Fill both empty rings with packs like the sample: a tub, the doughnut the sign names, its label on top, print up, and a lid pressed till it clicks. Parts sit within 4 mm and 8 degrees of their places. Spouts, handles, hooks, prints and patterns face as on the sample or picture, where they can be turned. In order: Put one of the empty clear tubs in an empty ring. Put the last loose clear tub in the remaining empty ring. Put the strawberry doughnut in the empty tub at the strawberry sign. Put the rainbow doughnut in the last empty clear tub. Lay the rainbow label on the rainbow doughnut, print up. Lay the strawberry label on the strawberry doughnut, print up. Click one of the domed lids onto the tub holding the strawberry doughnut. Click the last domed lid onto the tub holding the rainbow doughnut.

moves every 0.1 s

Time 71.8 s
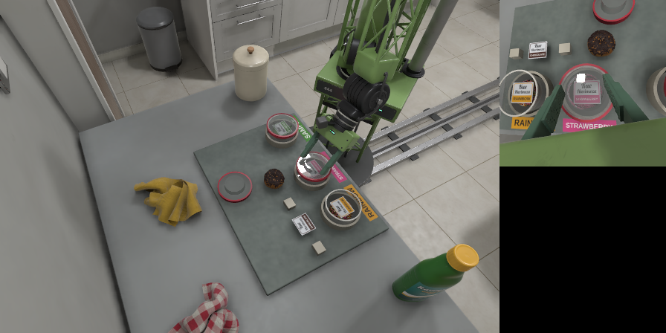C555 R545689385452579462438500579068e588531447

R491479501502500498500
R484477500505499496500
R477483500505497495500
R474493499505496495500
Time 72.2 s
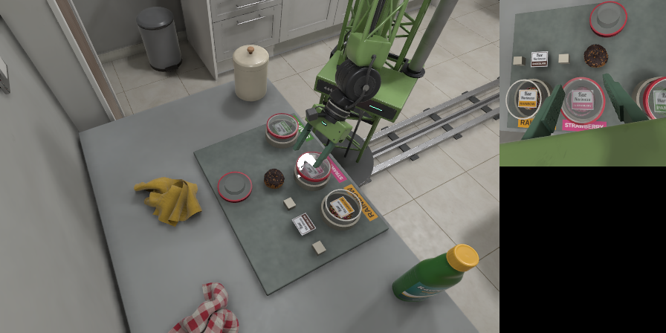C555 R538681385458584466436499577068e587526457

R473500498505495495500
R475503499504493496500
R477506499503491496500
R476508499503489497500
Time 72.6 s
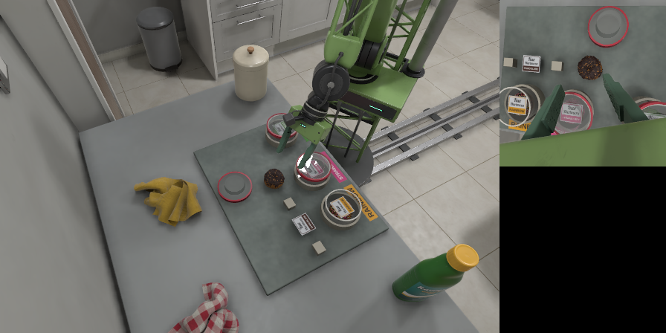C555 R527683384467588466428499569068e578528458

R474508498503486498500
R473509498503483498500
R474508497502482499500
R476508497501483500500
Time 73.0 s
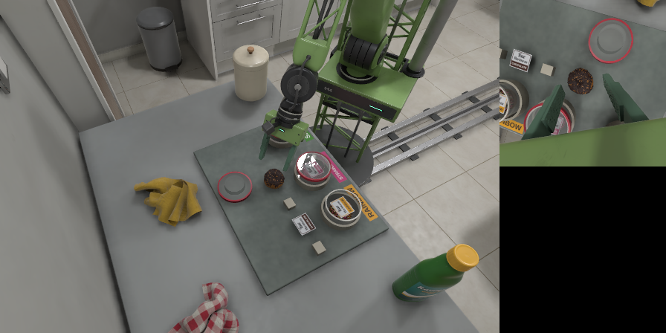C555 R516687384478590463413498549068e567531457

R478506497499485501500
R478506497497487500500
R477507496495487500500
R473508496494489500500
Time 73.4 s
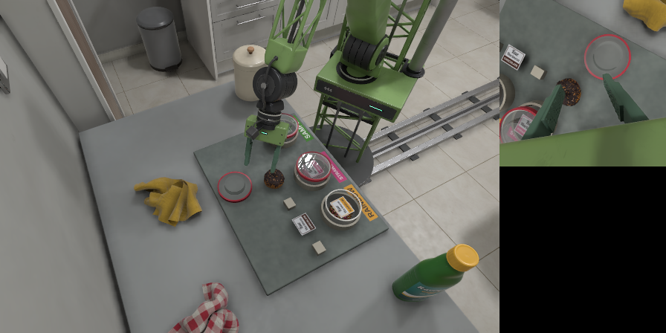C555 R506690382486588455405500531068e556535456

R472508496493490501500
R469510494491492502500
R468511492489494502500
R473510492490496503500
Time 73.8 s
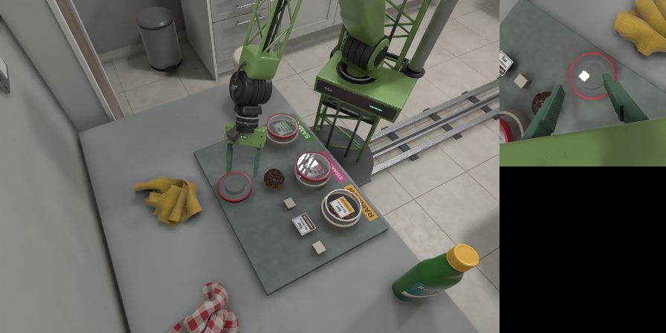C555 R493694379489581442402501520068e543541455

R481508494493498503500
R491505496496500502500
hold
R500500500
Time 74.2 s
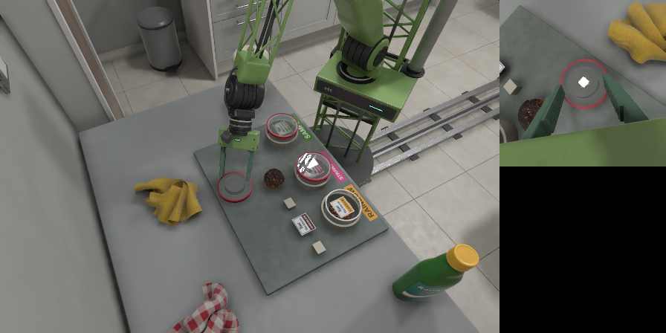C555 R489696378488578438402500520068e537545454

hold
hold
R500503497
R500508492
R499511490
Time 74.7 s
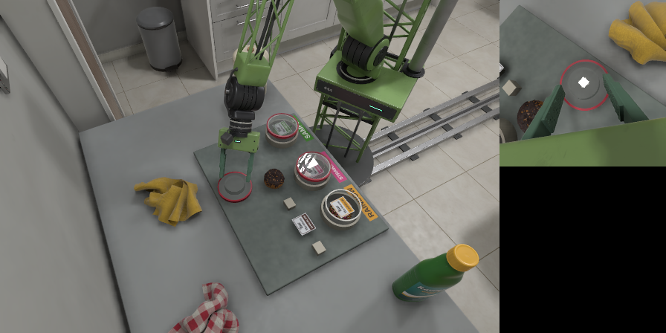C555 R489697377488578438402500520068e536546452

R499510492
R499507495
R499506496
R499504497
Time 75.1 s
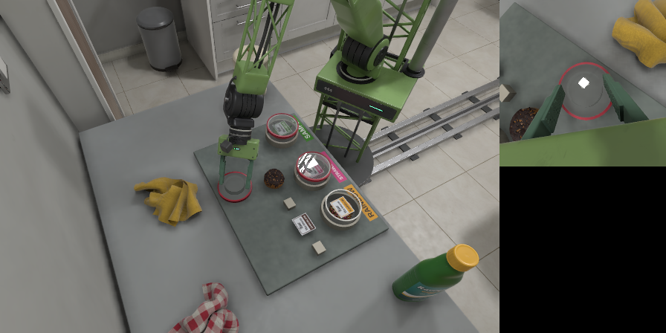C555 R489701374488578438402500520068e535549449

hold
hold
R500500500500500499488
hold
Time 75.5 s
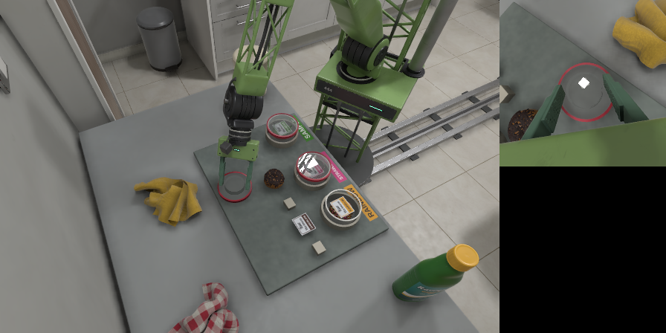C555 R488701373488578438402501520068e534549448

hold
hold
hold
hold
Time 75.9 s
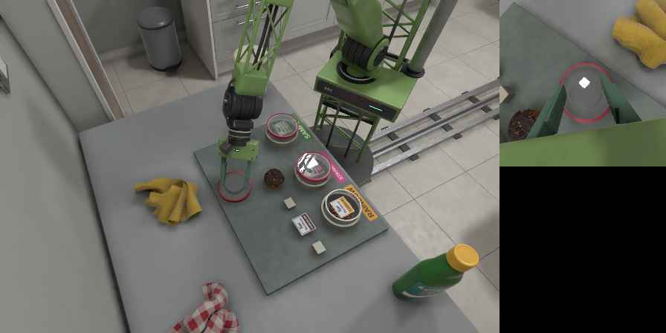C555 R488701373488578438402501520059e534549448

hold
R501493500
R503485499500499500500
R511474497500497501500
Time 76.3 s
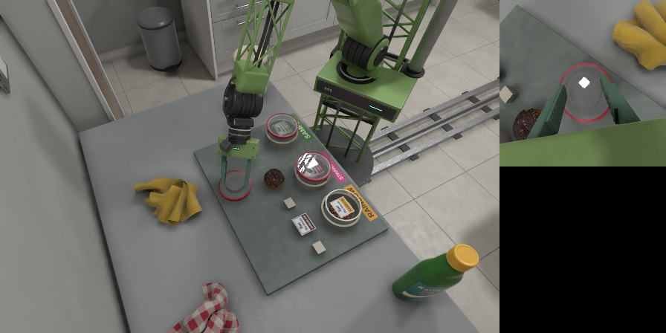C555 R489698373489578438402501519057e536547450

R520469494500495500500
R534470491500493500500
R545478488500492500500
R552487485500492500500
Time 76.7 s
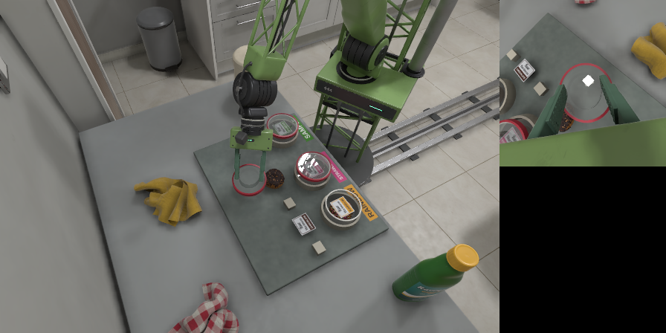C555 R503687370494578437400500510057e548539454

R554494484500492500500
R555497484500492500500
R556497484500492500500
R555496484500493499500
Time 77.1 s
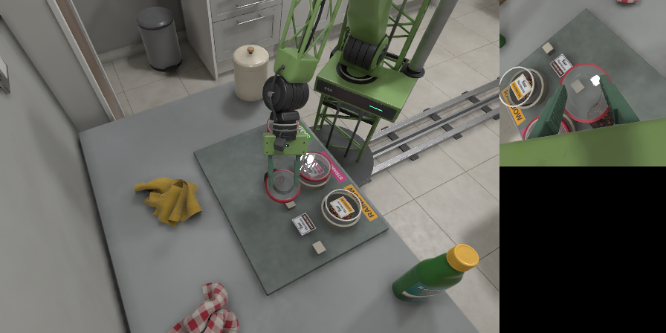C555 R526684363501578437400500498057e561536450

R555497485500493499500
R555498485500492500500
R555498485500492500500
R551500486500492499500
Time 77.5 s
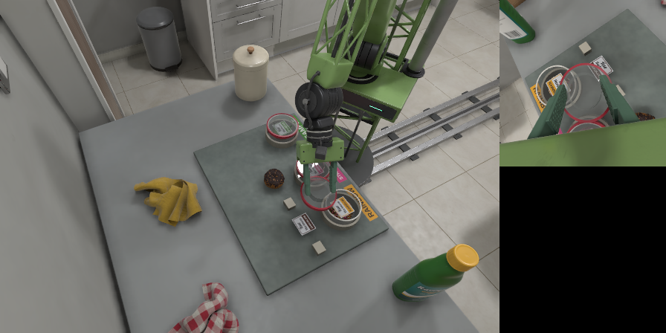C555 R550683356508578438401500487057e573534447

R545502487499493499500
R532504491499495500500
R519506495
R507504498
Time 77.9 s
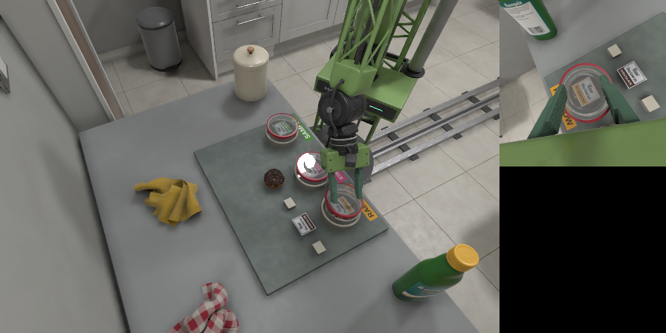C555 R565685352512577438402500480057e579535443

R502502499
hold
hold
R500504500501500499500
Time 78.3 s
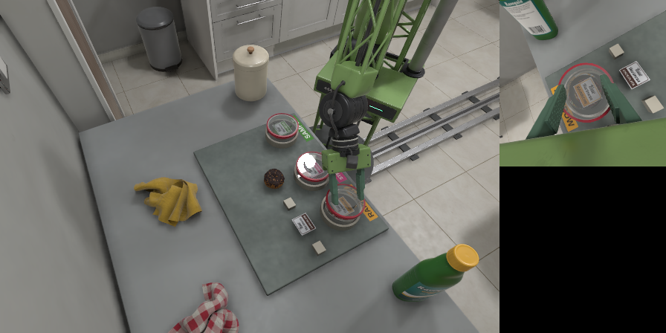C555 R565685352513577438402500480060e579535442

R500507500
R499509499
R500508500
R500506500
